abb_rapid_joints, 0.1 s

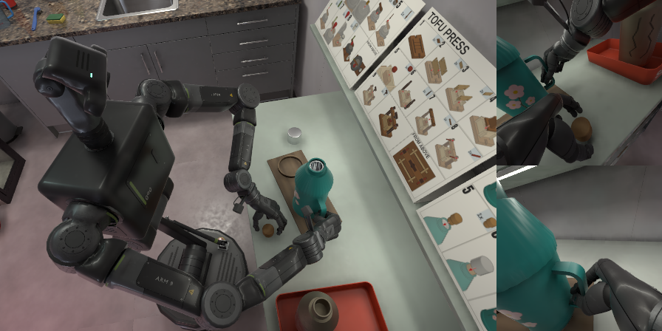R joints 64 11 -91 57 -72 20 -164, 553 112 895, -24 67 -71, 94 34 0, 0, tips 14 39 123, 23 47 124, 6 49 125, -10 41 61, -21 40 55. L joints 57 38 -100 118 10 -64 111, 376 43 864, 2 -34 -94, -100 -4 0, 60, tips 15 -9 124, 24 -85 125, 7 -84 125, -10 -40 66, -21 -39 59. Torso joints 387. Base. Camera 445 -368 1849, -15 56 -82, 98 17 -7
T_ROB_R: MoveAbsJ [64.2,11.1,-91.2,56.8,-72.0,19.9,-164.0], vmax, fine, tool0;
T_ROB_R: g_MoveTo 0.0;
T_ROB_R: Set_thumb [13.9,39.2,123.2];
T_ROB_R: Set_index [23.1,46.8,124.5];
T_ROB_R: Set_middle [6.3,49.0,124.8];
T_ROB_R: Set_ring [-9.6,41.2,60.7];
T_ROB_R: Set_little [-21.0,40.3,55.3];
T_ROB_L: MoveAbsJ [57.4,38.1,-100.2,118.5,9.9,-64.3,110.8], vmax, fine, tool0;
T_ROB_L: g_MoveTo 60.4;
T_ROB_L: Set_thumb [15.3,-9.0,124.4];
T_ROB_L: Set_index [23.5,-84.5,125.3];
T_ROB_L: Set_middle [6.5,-84.4,125.2];
T_ROB_L: Set_ring [-9.5,-39.9,65.7];
T_ROB_L: Set_little [-21.5,-38.8,59.2];
Set_torso [387.2];
Set_base [0.0,0.0,0.0];

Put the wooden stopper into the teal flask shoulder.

T_ROB_R: Set_thumb [14.4,43.4,121.9];
T_ROB_R: Set_index [23.8,49.3,124.9];
T_ROB_R: Set_middle [6.2,48.1,124.3];
T_ROB_R: Set_ring [-9.7,41.2,60.4];
T_ROB_R: Set_little [-21.4,40.4,55.7];
T_ROB_L: g_MoveTo 50.8;
T_ROB_L: Set_thumb [15.3,-14.0,124.3];
T_ROB_L: Set_index [23.6,-79.5,125.2];
T_ROB_L: Set_middle [6.5,-79.4,125.2];
T_ROB_L: Set_ring [-9.6,-39.8,65.7];
T_ROB_L: Set_little [-21.3,-38.8,59.2];
Set_base [0.1,-0.1,0.0];
